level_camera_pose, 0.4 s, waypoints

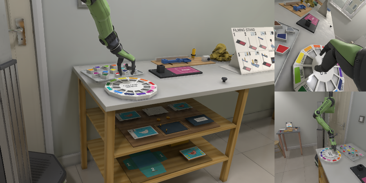R -33 410 1258, 0 100 5, 96 -2 29, 28, tips 15 17 124, 15 77 125, 7 44 75, -10 40 66. Base. Camera 488, 2 38 93, 100 -6 0
R492603564500600505596498529028t500500500i500500500m500500500r500500500 B500500500

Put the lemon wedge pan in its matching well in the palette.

Rt499500500r500500501 B500500599
